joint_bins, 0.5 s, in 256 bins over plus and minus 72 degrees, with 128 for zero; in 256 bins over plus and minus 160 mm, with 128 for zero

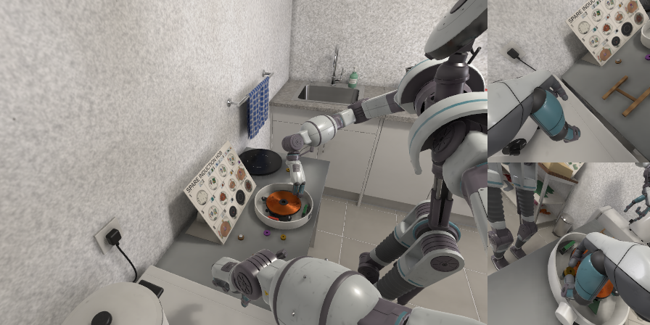R joints 48 52 -63 110 89 -67 -67, 456 -142 827, 0 -1 -100, -34 94 0, 8, tips 24 37 132, 27 77 135, 9 54 88. L joints 28 93 -44 115 72 -27 14, 521 500 955, 1 0 -100, -95 31 -1, 50, tips 21 -10 153, 21 -106 155, 8 -54 93. Torso joints 550. Base. Camera 301 879 1702, 33 -76 -56, -93 -37 -4

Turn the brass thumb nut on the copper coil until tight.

109 138 137 147 73 158 224 0 128 129 128 128 127 128 128 128 124 128 128 128 128 128 128 128 106 128 128 128 128 128 128 128 128 128 128 128 128 128
